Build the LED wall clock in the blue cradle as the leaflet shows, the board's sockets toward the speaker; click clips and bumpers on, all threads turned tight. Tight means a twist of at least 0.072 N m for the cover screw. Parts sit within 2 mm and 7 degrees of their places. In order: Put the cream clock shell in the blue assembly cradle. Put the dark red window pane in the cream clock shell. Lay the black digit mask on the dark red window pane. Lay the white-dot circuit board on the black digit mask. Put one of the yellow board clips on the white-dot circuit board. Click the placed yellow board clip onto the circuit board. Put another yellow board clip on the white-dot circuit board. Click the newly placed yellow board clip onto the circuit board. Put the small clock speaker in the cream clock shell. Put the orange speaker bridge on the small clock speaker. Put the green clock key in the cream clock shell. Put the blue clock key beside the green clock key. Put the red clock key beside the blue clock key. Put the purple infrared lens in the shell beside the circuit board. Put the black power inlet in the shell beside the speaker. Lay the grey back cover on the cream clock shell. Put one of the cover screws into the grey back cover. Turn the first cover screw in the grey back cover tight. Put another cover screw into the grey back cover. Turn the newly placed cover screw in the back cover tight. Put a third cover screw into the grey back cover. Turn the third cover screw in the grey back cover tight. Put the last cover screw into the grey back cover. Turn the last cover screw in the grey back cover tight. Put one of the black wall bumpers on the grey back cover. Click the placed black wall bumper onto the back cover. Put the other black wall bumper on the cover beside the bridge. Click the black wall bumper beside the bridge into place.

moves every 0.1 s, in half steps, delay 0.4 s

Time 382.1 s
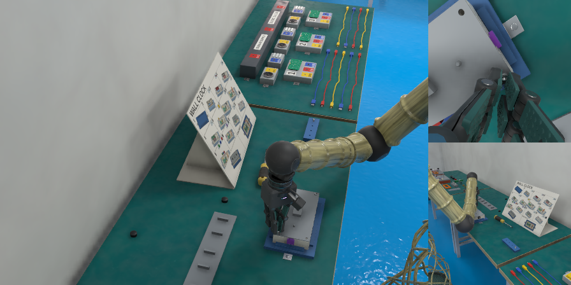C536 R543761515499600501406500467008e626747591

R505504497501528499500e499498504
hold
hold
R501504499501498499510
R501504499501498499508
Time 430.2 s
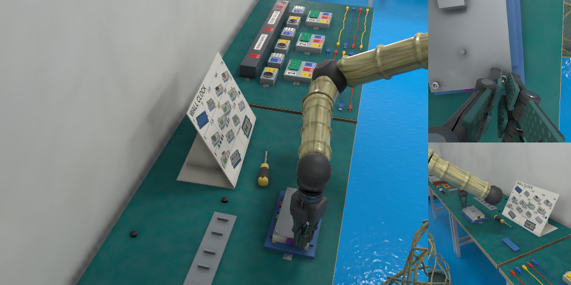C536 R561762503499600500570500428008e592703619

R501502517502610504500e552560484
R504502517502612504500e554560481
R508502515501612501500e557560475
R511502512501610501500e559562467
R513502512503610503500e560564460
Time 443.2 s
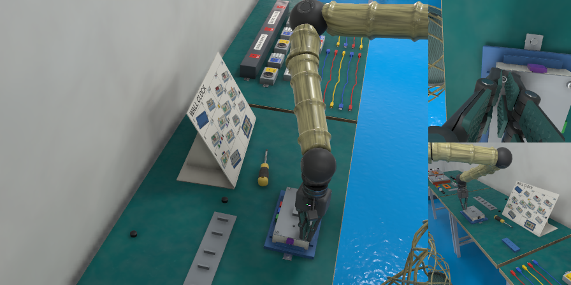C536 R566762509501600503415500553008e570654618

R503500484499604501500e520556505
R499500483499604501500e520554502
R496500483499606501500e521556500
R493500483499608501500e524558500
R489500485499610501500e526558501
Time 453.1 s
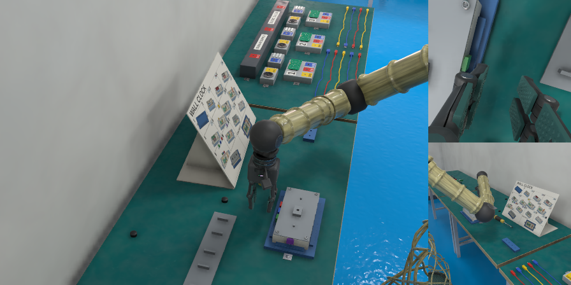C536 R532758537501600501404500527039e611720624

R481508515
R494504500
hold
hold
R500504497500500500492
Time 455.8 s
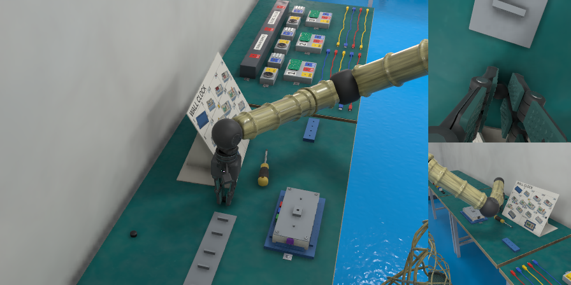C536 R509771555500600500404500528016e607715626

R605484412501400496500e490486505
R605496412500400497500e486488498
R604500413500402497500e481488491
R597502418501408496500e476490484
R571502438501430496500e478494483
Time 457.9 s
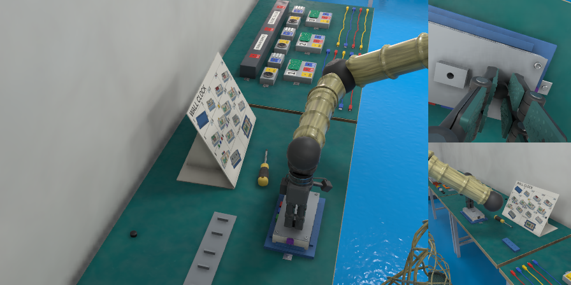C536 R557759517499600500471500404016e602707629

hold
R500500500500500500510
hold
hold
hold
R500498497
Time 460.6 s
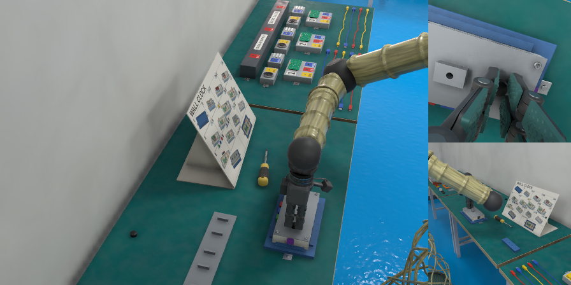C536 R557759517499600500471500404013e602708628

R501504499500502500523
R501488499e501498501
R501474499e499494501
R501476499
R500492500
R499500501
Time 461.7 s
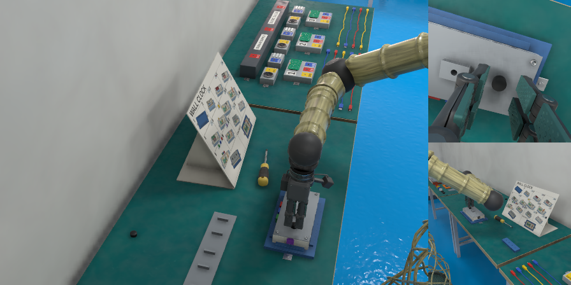C536 R557756517499600501470500405036e601707629

R435498501502500507500e479488487
R407498503503500511500e472486478
R385500502504500514500e463480472
R374500503505500515500e459476471
R371498503505500515500e458476466
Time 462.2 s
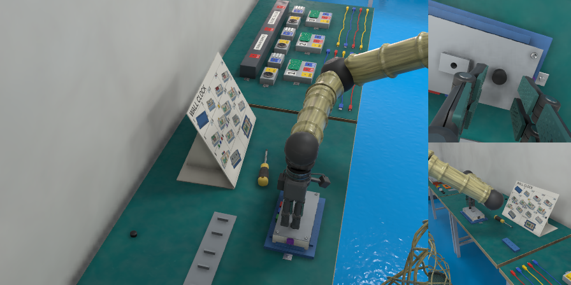C536 R554755517498600501470500405040e600705628

R373498504505500518500e460476464
R373498504505498518500e461478463
R371498503504498517500e461478457
R371498503504500517500e461478454
R371500503505500518500e462478450
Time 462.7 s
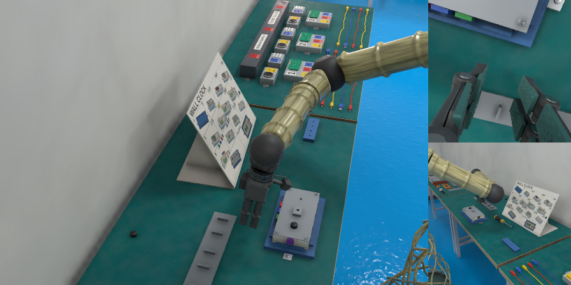C536 R523755518487599504470500405040e590700620

R371500503505500518500e463478445
R371498503505500518500e464478441
R371506503505500518500e465482434
R373516504504500517500e466484427
R378532504504500517500e470490417
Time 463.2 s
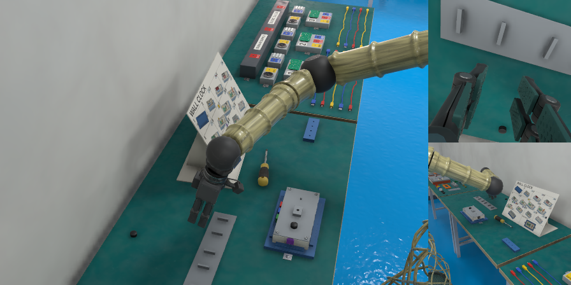C536 R488755519474596509471500404040e579694608

R390542504504500517500e475496411
R421534502504498514500e483500429
R451514501e490498454
R477504501500500506500
hold
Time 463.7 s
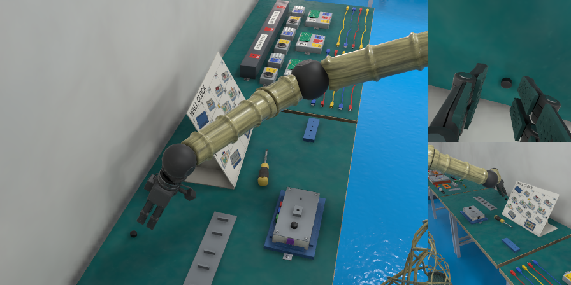C536 R457758520462592512470500405040e569689587

hold
hold
R500506497501500501491
R500512497
R500520497
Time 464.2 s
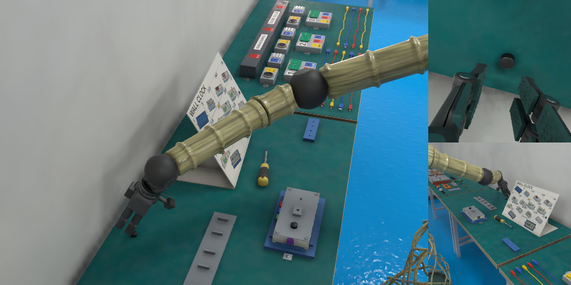C536 R441764520455588514470500405040e566688576

R501526499
R501524499
R501514499
R500506500
hold
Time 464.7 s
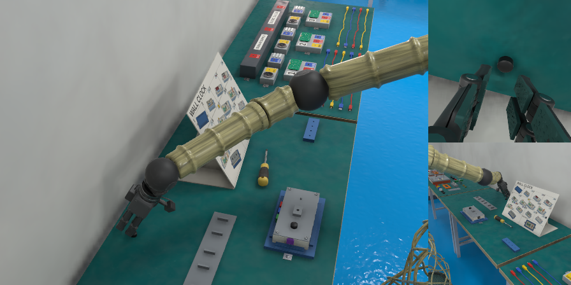C536 R441766520455588514470500405031e566689574

hold
R500498500500500500480
hold
hold
R500500500
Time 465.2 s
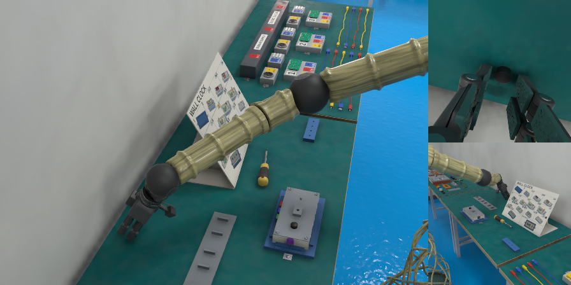C536 R441770519455588514470500404031e567690573

hold
hold
R506488500500498500500
R514472502500494500500e505500537
R539452508500486500500e515498580
R566438513500476500500e524494618
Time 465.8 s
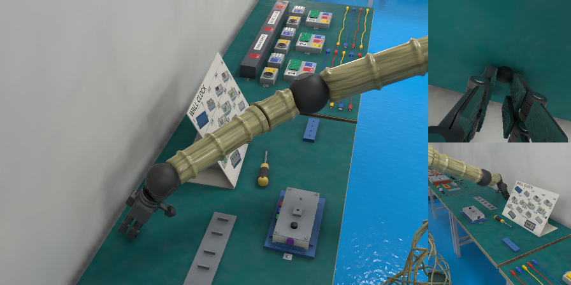C536 R441770520455588514470500404019e567690573

R593442519499466499500e538496638
R615458522500458497500e551496644
R625478523500454497500e560498637
R627492522500452497500e564496624
R627502522500452497500e567494614
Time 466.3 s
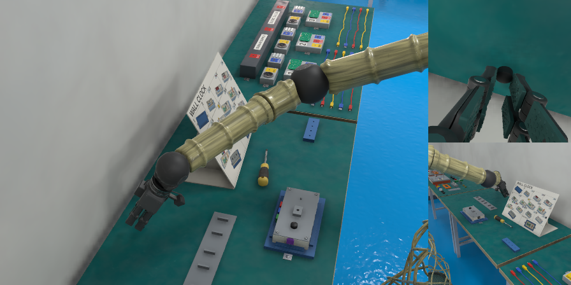C536 R447763520453588511478500403019e570689589

R627504522500454497500e568492604
R628502525500454497500e569486599
R629502524500452497500e570482592
R627502522500452497500e570478587
R627502522500452497500e568474580
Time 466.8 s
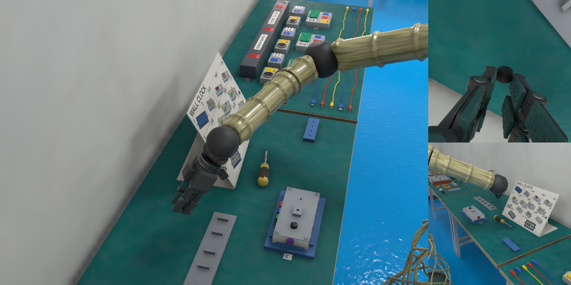C536 R479754527452588492518501402019e586688625

R629502521500452497500e568470574
R629502521500452497500e568468568
R627500522500452497500e567468563
R629502524500452497500e567468557
R625502523500454497500e564466552
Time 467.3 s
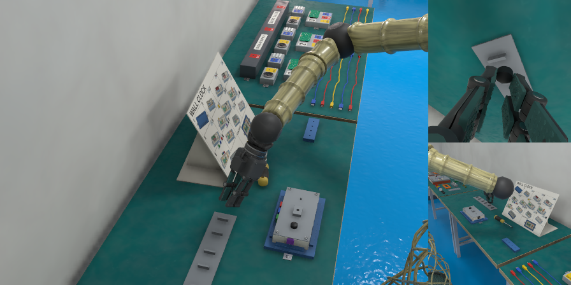C536 R517755534461588472561502421019e605684649

R616502520500458497500e558470543
R589502515500468497500
R559504509501478499500
R529502504500488500500
hold
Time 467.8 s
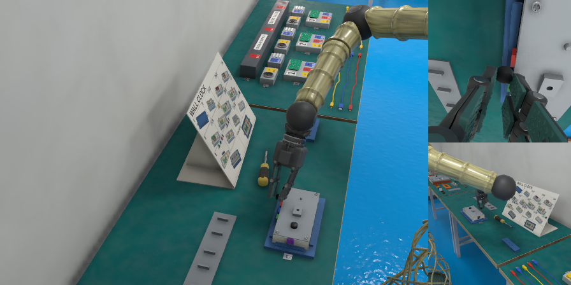C536 R551755541477588459589501454019e623675666

R501500501
hold
hold
R500506500499500499500
R501512501497498497500
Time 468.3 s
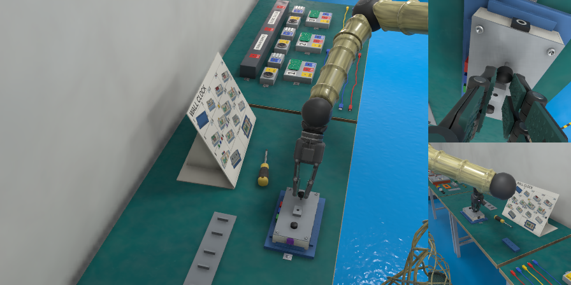C536 R565755543485588455595501470019e630671671

R501512501
R500510500
R501508499
R501508499
R500506500
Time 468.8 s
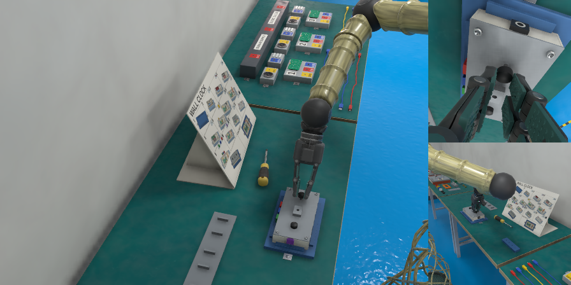C536 R565756544486588454596500470019e630671671

hold
hold
R500500500500500500510
R500500500499500501509
hold
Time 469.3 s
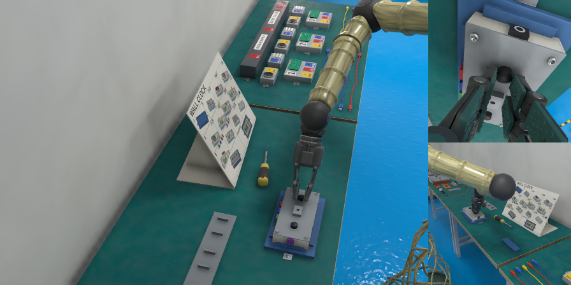C536 R565758544486588454596500471019e630672670

hold
R500498497501500499500
R501500499505500497500e491502495
R500500500512500495500e481504488
R500500503526500491500
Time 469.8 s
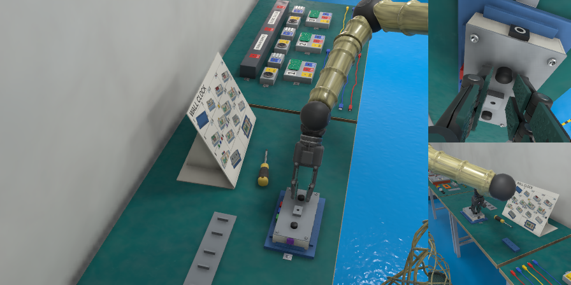C536 R565759544486587453596500471028e631672671

R502498504540500488500
R503498503546500485500e409486451
R502498504549500484500
R502498504539500486500
R500498503526500491500
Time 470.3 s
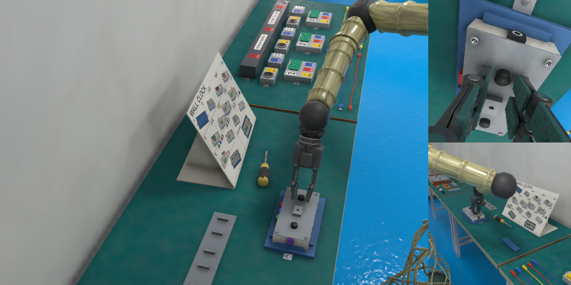C536 R566759545490594466596499471028e626672668

R501500501514500496500e475500480
R501498499
hold
hold
hold
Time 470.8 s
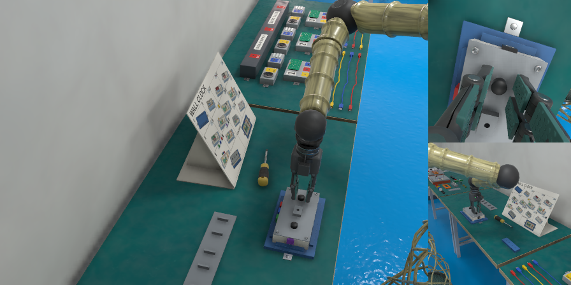C536 R566758546500600498596499470028e606668656

R499500499
hold
R500502500
R501502501500500500484
R500500500
hold
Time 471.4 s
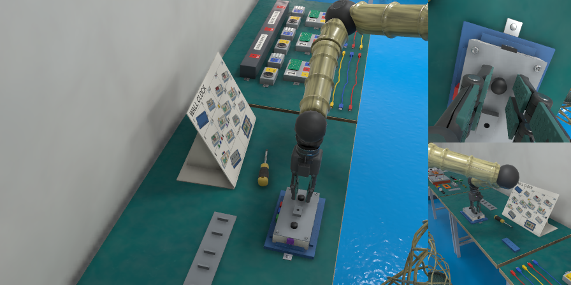C536 R566758546501600500596499471028e604668655

hold
hold
R500504500
R500510500
R500518500
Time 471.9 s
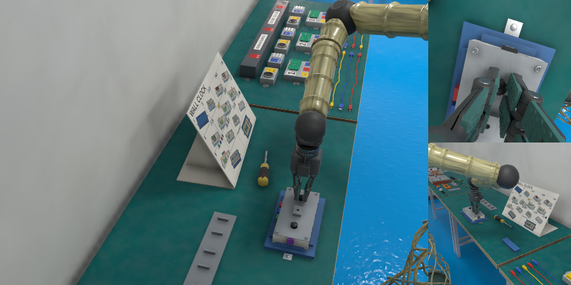C536 R566758546501600500596499471012e605668655

R501526499
R500532500e501518493
R500534500e502520494
Re502520494
R500534500
hold
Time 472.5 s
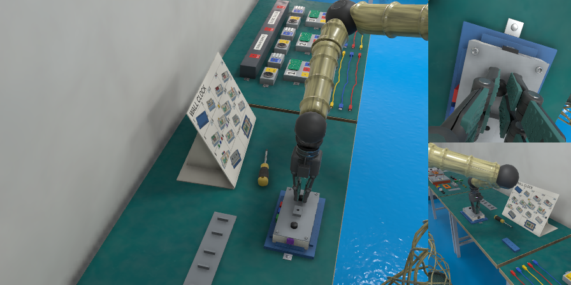C536 R566759546500600500596500471012e604668655

hold
R500520500
R500504500500500497523
R500488500e501498501
R500476500
R503478500
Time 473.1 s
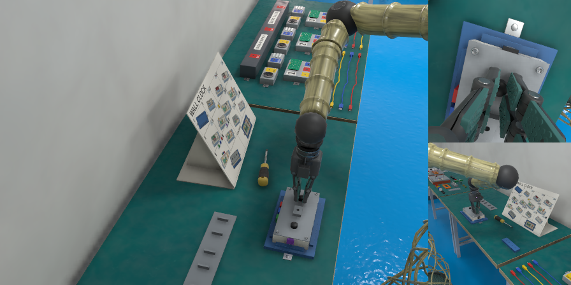C536 R566760546500600500596500471012e604669655

hold
hold
hold
hold
R501498499
